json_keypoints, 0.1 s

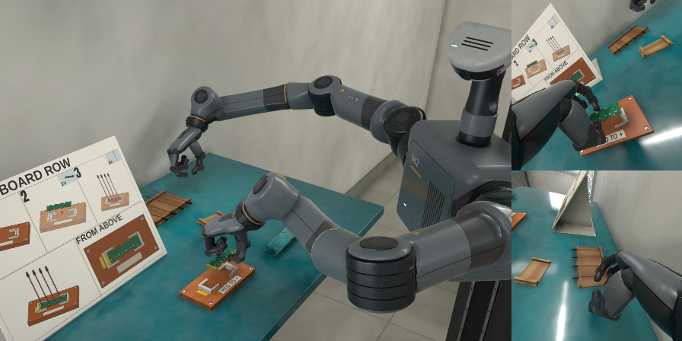R 594 -473 62, -20 30 -93, 91 41 -6, 6, tips 17 30 108, 25 62 109, 6 44 75, -13 40 67. L 534 -56 63, 3 -1 -100, -87 49 -3, 9, tips 17 -28 108, 25 -62 110, 6 -45 63, -14 -43 56. Camera 636 983 764, -14 -90 -42, -99 13 5
{"right": {"points": [617.7, -509.1, 173.5, 581.7, -477.9, 62.6, 605.6, -467.2, 60.9], "thumb": [17.4, 30.2, 107.8], "index": [25.3, 62.0, 109.3], "middle": [5.6, 43.9, 75.1], "ring": [-13.1, 40.4, 66.7]}, "left": {"points": [530.2, -54.4, 183.4, 521.0, -48.4, 63.0, 546.6, -62.9, 63.9], "thumb": [17.2, -27.7, 107.7], "index": [25.3, -62.2, 109.7], "middle": [5.6, -45.0, 62.9], "ring": [-13.5, -42.6, 56.5]}}

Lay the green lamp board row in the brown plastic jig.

{"right": {"points": [617.6, -509.2, 173.1, 581.6, -478.0, 62.2, 605.7, -467.2, 60.5], "thumb": [17.2, 29.5, 107.5], "index": [25.2, 62.1, 109.3], "middle": [5.6, 44.3, 75.0], "ring": [-13.2, 39.8, 66.3]}, "left": {"points": [530.1, -51.8, 182.3, 524.6, -48.2, 62.1, 542.1, -58.0, 62.7], "thumb": [17.4, -31.4, 105.7], "index": [25.4, -56.9, 106.9], "middle": [5.6, -45.0, 62.8], "ring": [-13.4, -42.7, 56.4]}}
